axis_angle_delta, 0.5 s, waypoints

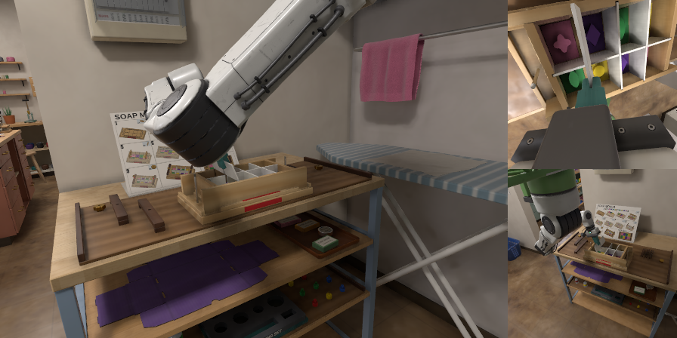R 734 87 974, 4 -34 -94, 0 -94 35, 3. Base. Camera 25 407 1162, 83 -49 -26, -52 -86 -5

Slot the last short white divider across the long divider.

position: 0.1 -0.1 -0.3; rotation: 0.85 0.52 -0.02 3.3; gripper: 0.0
base: 0.0 0.0 0.0
